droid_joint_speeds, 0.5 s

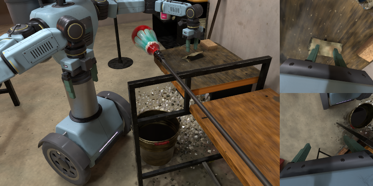R joints 89 64 -70 128 -78 105 -114, 330 -268 800, 0 0 -100, 0 100 0, 110. L joints 75 65 -75 82 84 -90 -12, 472 466 670, 0 0 -100, 47 88 0, 46. Torso joints 17. Camera 872 -758 1230, -44 70 -56, 86 50 -6

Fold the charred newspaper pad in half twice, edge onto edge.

[0.00, 0.00, 0.00, 0.00, 0.00, 0.00, 0.00, 0.00, -0.13, 0.02, -0.02, 0.01, -0.03, 0.15, 0.01, 0.78, 0.000]
